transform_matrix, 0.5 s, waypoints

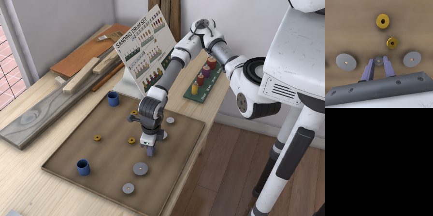R 553 100 30, 0 0 -100, 22 -98 0, 26. Base. Camera 195 713 952, 32 -63 -70, -89 -46 1
matrix: 0.975 0.221 0.001 0.553 0.221 -0.975 -0.001 0.100 0.001 0.001 -1.000 0.030; gripper: 0.026
base: 0.000 0.000 0.000

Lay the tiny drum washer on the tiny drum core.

matrix: 0.975 0.221 0.002 0.552 0.221 -0.975 0.000 0.082 0.002 0.001 -1.000 0.062; gripper: 0.000
